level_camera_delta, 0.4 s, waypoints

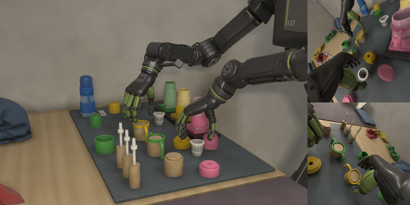R -39 377 1145, 0 100 1, -63 1 -78, 69, tips 15 4 124, 21 89 126, 4 89 126, -12 89 122, -27 91 109. L 128 397 1011, 0 100 1, 95 0 -32, 59, tips 15 -10 124, 21 -84 125, 4 -84 125, -12 -85 122, -27 -87 109. Base. Camera 470, 0 28 96, 100 1 0

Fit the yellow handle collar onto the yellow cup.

R497508498500500501501t500500500i500501500m500500500r500500500l500500500 L501500500500500500501t500500500i500500500m500500500r500500500l500501500 B500500500
